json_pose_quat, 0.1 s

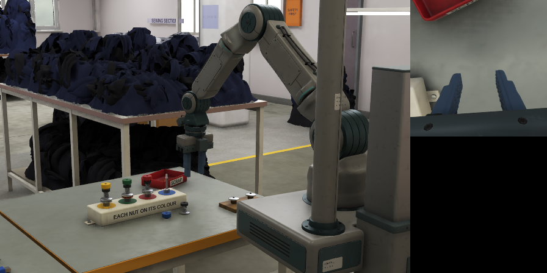R 600 120 890, 5 1 -100, 18 -98 0, 42. Base. Camera -987 896 1373, 87 -45 -21, -46 -89 0
{"arm": {"position": [0.600, 0.120, 0.890], "rotation": [0.000, -0.995, -0.093, -0.026], "gripper": 0.042}, "base": [0.000, 0.000, 0.000]}

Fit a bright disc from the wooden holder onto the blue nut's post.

{"arm": {"position": [0.545, 0.109, 0.890], "rotation": [-0.002, -0.996, -0.093, -0.017]}}
